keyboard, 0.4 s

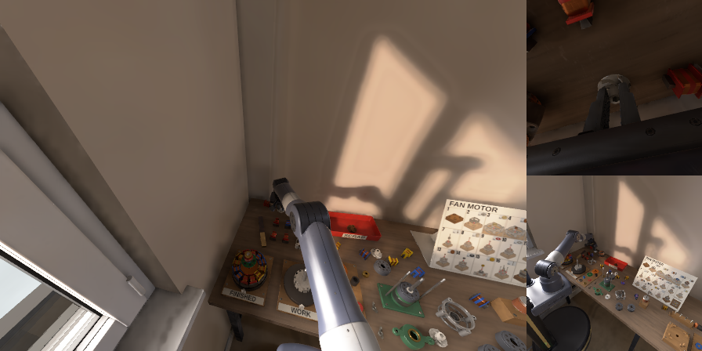R 102 737 701, 8 95 29, -96 -1 29, 15. Base. Camera 764, 0 59 81, 100 0 0

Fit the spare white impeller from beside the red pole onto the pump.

> r29 x15
